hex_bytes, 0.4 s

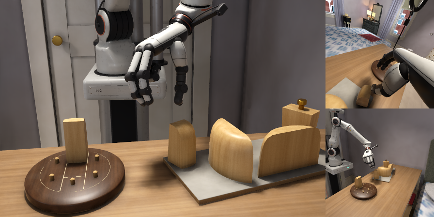R -3 262 809, 3 92 -38, -83 -19 -52, 70, tips 21 21 176, 34 112 178, 9 112 178, -14 58 94, -30 56 85. Camera 449, 0 34 94, 100 1 0

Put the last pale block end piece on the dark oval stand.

8D66348D78218EB6D67D4800800800800800800800800800800800800800800800
